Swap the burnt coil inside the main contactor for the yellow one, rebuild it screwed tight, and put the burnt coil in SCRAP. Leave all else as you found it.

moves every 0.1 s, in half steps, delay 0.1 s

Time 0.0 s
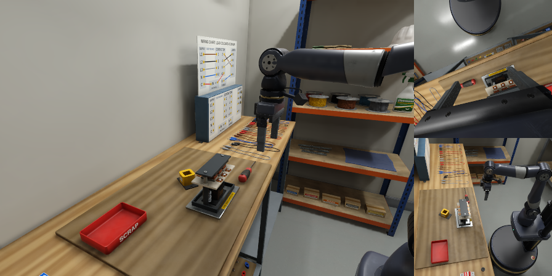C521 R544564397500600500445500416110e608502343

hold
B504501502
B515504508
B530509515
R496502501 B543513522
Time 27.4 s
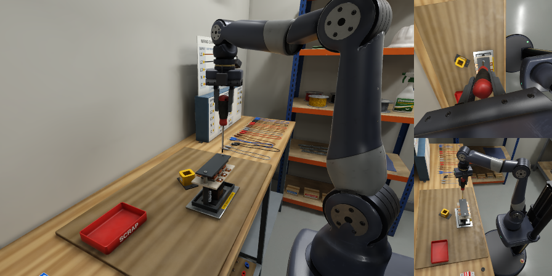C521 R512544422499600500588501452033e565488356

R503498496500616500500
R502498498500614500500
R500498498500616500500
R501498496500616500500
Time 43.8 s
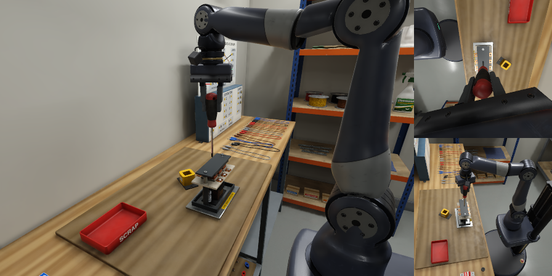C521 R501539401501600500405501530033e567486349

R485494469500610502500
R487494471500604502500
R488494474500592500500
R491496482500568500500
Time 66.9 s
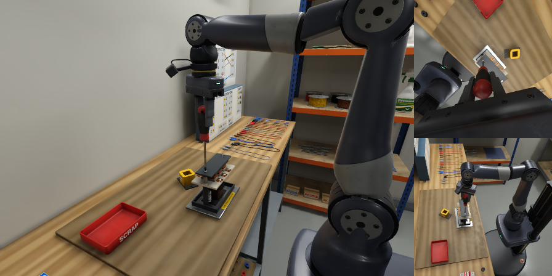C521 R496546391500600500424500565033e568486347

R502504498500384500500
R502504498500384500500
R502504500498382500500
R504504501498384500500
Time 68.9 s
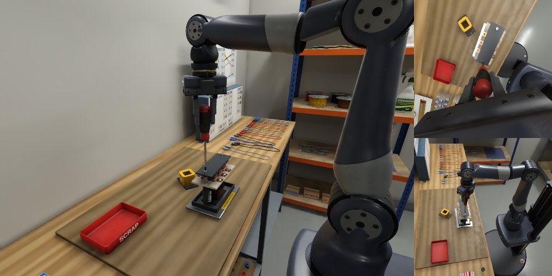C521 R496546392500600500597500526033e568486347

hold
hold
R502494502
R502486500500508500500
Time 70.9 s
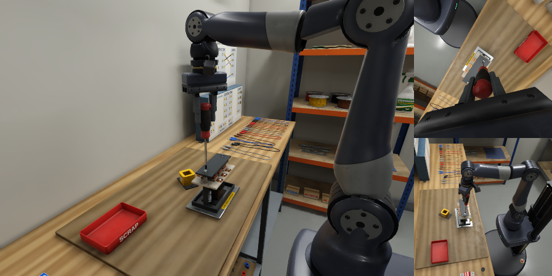C521 R496544391501600500403500477033e568486346

R500498502500616502500
R500500502500616500500
R500500502500614500500
R500498502500614500500
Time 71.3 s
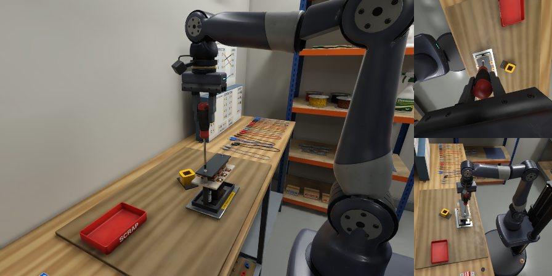C521 R496544391500600500420500560033e568486347

R502498502500616500500
R502500502500608500500
R502510500500568500500
R502516500500516500500
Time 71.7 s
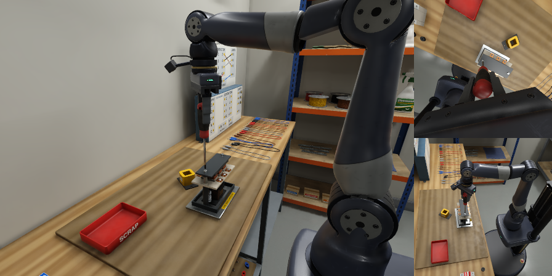C521 R496545392500600500480500598033e568486347

R500512498500456500500
R500504498500408500500
R500504498500388500500
R502504498500384500500
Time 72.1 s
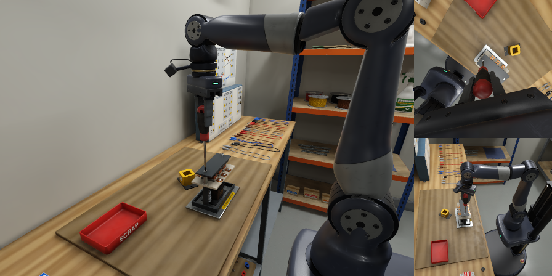C521 R496546391500600500432500573033e568486347

R502504498500384500500
R502504498498382500500
R502504500498382500500
R502504500498382500500
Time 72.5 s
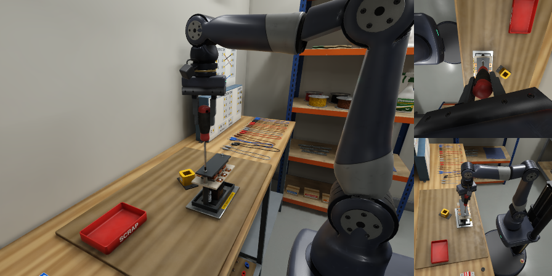C521 R496546391500600500400500495033e568486346

R502504498500382500500
R502504498500382500500
R504504501498382498500
R504504503498384498500
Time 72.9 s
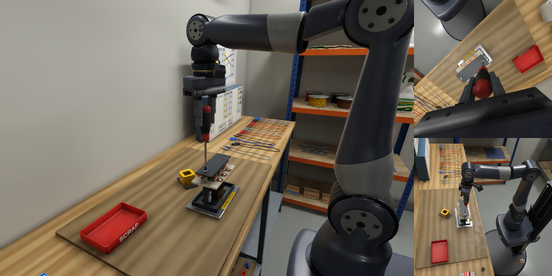C521 R497546391500600501431500427033e569486346

R502504500500382500500
R502504500500382500500
R502504502500384498500
R502504502500384498500
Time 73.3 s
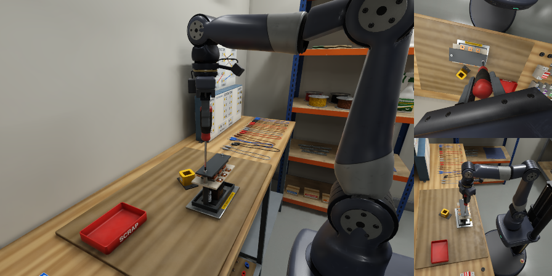C521 R497546391499600501513501401033e569486346

R502504502500384498500
R502504502500390498500
R502504502498432498500
hold
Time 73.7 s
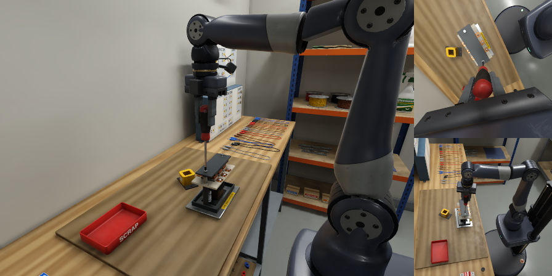C521 R497546392500600500581500442033e568486346

R502504500500496500500
hold
hold
R502490500
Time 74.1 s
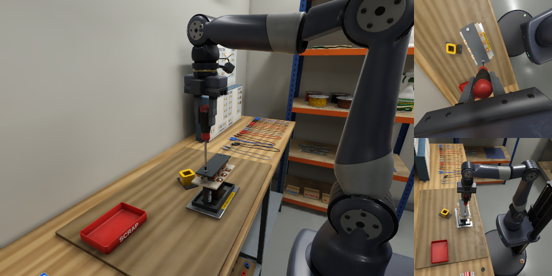C521 R497546392499600500582501443033e568486346

R504476503
R510470512
R520476526500498500500
R542486554500496500500
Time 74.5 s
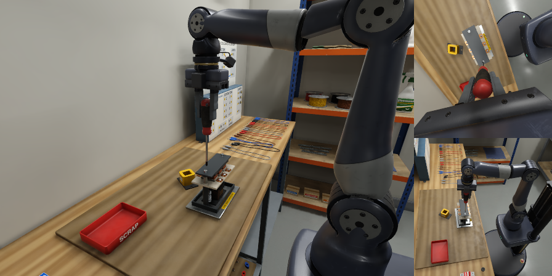C521 R499541394500600500583500444033e569486347

R563494582500494500500
R573498597500494500500
R578504602502494498500
R580520605507494495500
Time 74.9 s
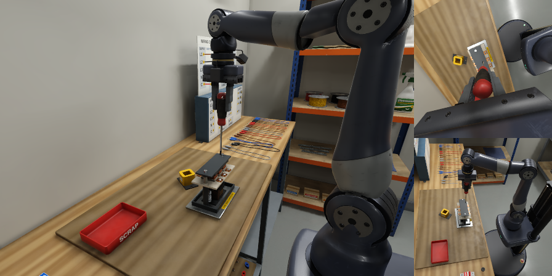C521 R514541415499600500585500448033e569486351

R576540602514494490500
R571564595523494486500
R565582586529494483500
R561592583534494481500
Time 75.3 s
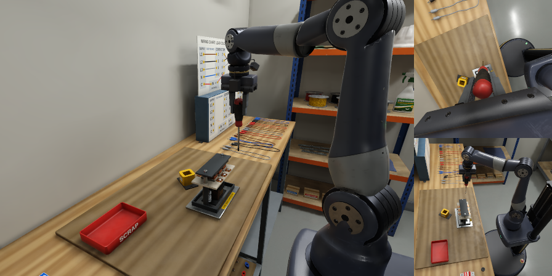C521 R529554436508599515587500451033e569487356

R559590581534496481500
R560590579534496481500
R554586574533494483500
R543576560526494488500
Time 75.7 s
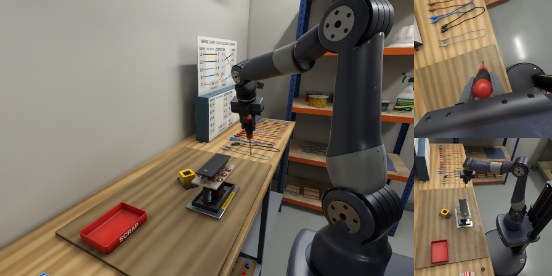C521 R540571451519592535589500454033e568488360

R530564541518496491500
R513548518
R502536502504500499500
R497526495
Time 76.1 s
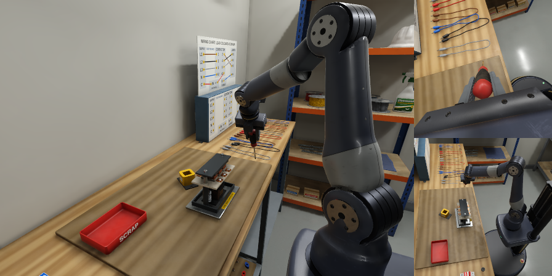C521 R546585459523586546590500456033e565490367

R494522489498500502500
R486526473487500506500
R477538454473500514500
R471562440460500522500
